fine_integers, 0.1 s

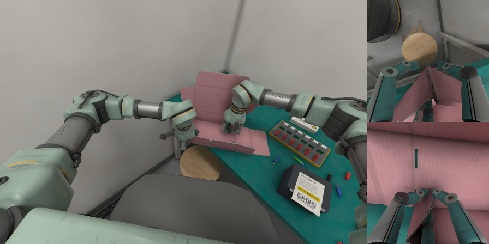R 547 -149 817, 2 0 -100, 49 87 1, 0, tips 0 -8 145, 4 5 145, -5 4 146. L 458 57 823, 21 -2 -98, 49 87 8, 50, tips 0 31 147, 27 -16 147, -32 -18 147. Base. Head 9 49. Camera 96 12 1374, 64 10 -76, 15 -99 0
54728,-14918,81726,7844,30220,147,0,0,-769,14527,352,474,14534,-546,386,14585,45835,5660,82265,7492,28300,454,4992,0,3129,14651,2664,-1573,14652,-3205,-1778,14703,0,0,0,1514,8615

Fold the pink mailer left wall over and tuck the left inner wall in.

54463,-14999,79769,7950,30634,-81,4269,0,2201,12444,-2944,-1727,11032,2762,-1705,11088,46310,5815,82236,10063,27911,576,4931,0,3074,14639,2696,-1592,14656,-3143,-1588,14651,-3,0,3,1512,8615
